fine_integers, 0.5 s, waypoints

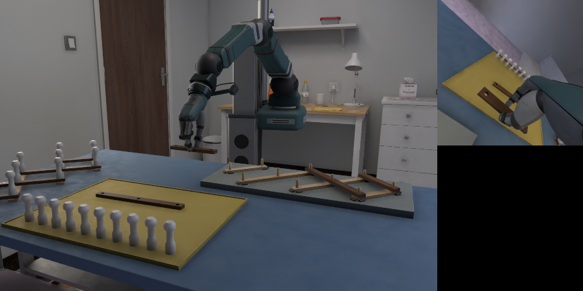R -126 -709 907, 0 0 -100, -27 -96 0, 7, tips 15 30 124, 16 62 125, 6 44 67. Base. Camera 179 -1639 1127, -24 95 -22, 97 24 -1
-12562,-70947,90735,-31126,4254,38,726,1546,3031,12436,1586,6156,12480,642,4359,6690,0,0,0

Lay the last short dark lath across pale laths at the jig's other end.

-12689,-70908,90719,-31167,4385,18,0,1608,3524,12308,1638,5747,12364,633,4357,6675,13152,-1097,-1698
